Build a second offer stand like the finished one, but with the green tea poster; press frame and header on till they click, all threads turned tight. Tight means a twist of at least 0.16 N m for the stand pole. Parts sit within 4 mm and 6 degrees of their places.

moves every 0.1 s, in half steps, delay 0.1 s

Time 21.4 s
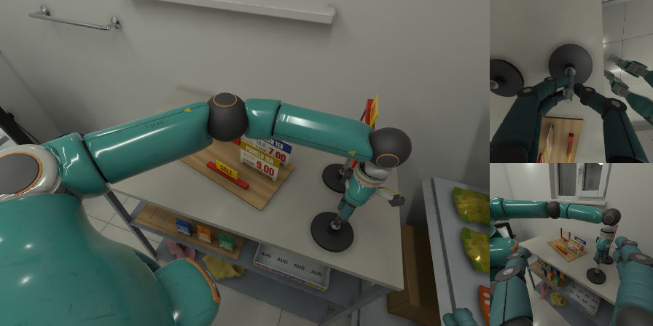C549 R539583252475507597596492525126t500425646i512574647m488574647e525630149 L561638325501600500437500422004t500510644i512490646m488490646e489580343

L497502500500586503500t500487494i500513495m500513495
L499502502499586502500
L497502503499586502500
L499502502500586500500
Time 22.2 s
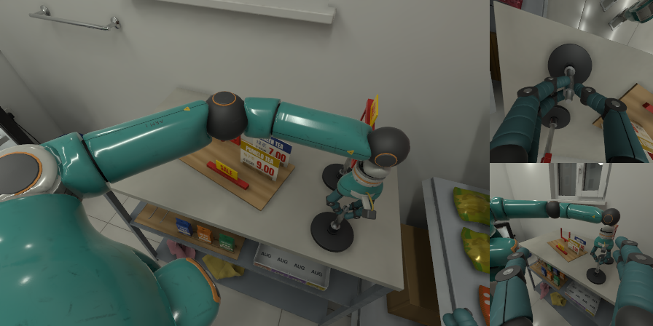C549 R539583252475507597596492525126t500425646i512574647m488574647e525630149 L561638325501600500401501513004t500511644i512490646m488490646e488579344

L498502499499496502500t500491496i500508496m500508496
L498500499499486502500t500498499i500502499m500502499
L498500499500450500500t500501500i500499500m500499500
L500500497501410498500t500502500i500498500m500498500
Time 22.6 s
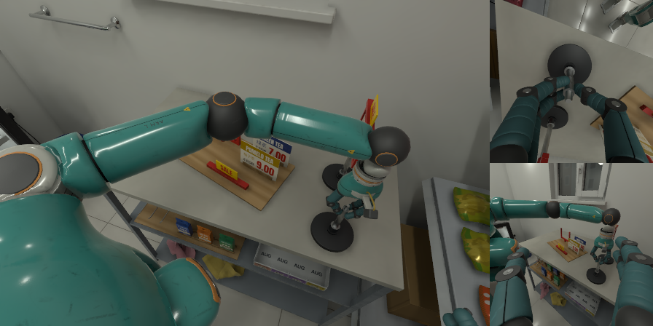C549 R539583253475507597596492525126t500425646i512574647m488574647e525630149 L561638325500600500400500496006t500512644i512489646m488488646e488579344

L500502497501392498500t500504500i500497500m500497500
L501502498500390497500i500496500
L501500498500392497500i500496500m500499499
L503498500501392498500i500497500
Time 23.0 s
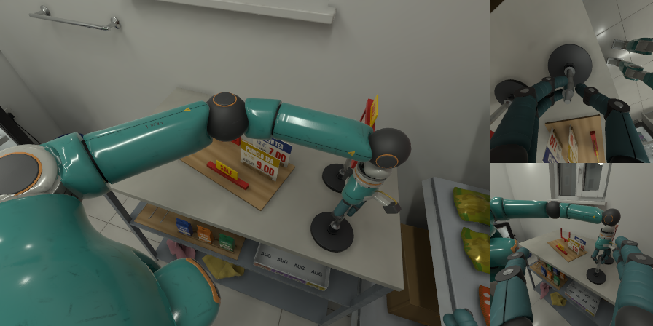C549 R539583252475507597596492525126t500425646i512574647m488574647e525630149 L561639325500600500428500431012t500515645i512486646m488485646e489580343

L503500500501390498500i500498500
L503500497500390497500t500501500m500499500
L503500500500390497500t500502501i500499501m500499501
L504500501500390497500m500498501
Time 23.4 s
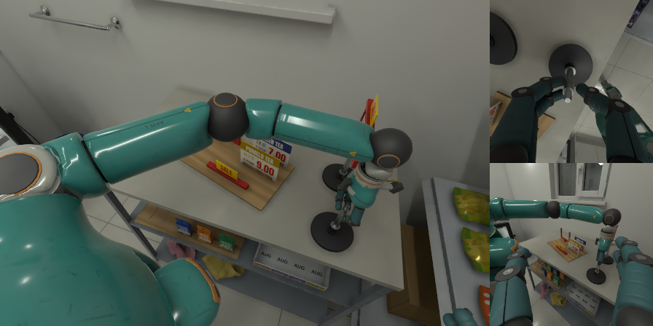C549 R539582252475507597596492525126t500425646i512574647m488574647e525630149 L561638324501600500502500400015t500516645i512484646m488484646e489579343

L503500500501390498500t500502501
L503500500501392498500
L503500503500392497500
L502502504500390497500t500501500
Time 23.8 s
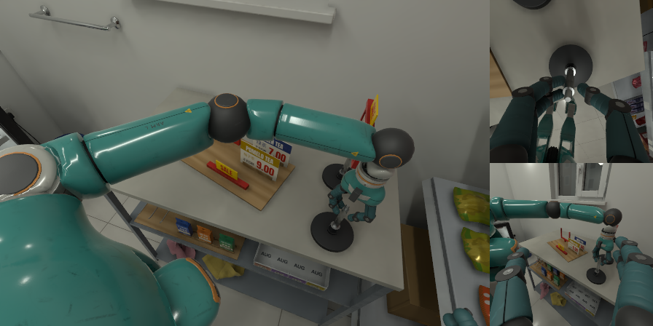C549 R539583252475507597596492525126t500425646i512574647m488574647e525630149 L562638325501600500575500434018t500518646i512483647m488483646e489579342

L499500504500390500500
L500500503500392500500
L500500503501392498500
L500500503501390498500
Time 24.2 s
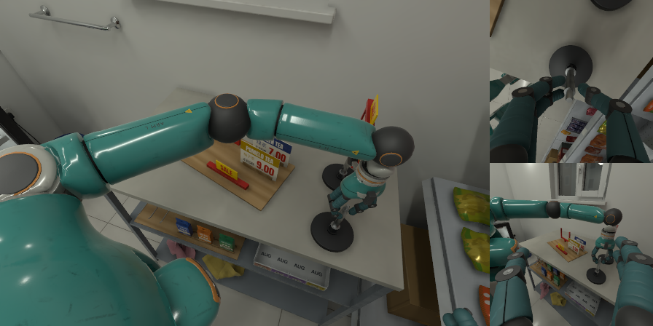C549 R539583252475507597596492525126t500425646i512574647m488574647e525630149 L562639325500600500598500521019t500519646i512483647m488483646e490579342

L499500504500390497500
L497500503500390497500
L497502503501390498500
L497502500501392498500
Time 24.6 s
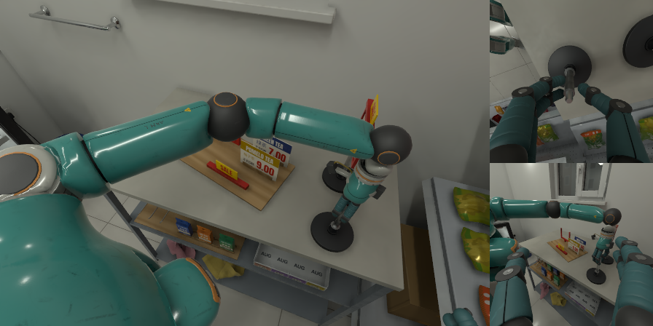C549 R539583253475507597596492525126t500425646i512574647m488574647e525630149 L562639326500600500550500587019t500519646i512483647m488483646e489579343

L497500500501390498500
L497500500500390497500
L497500500500392497500
L496500499498390499500
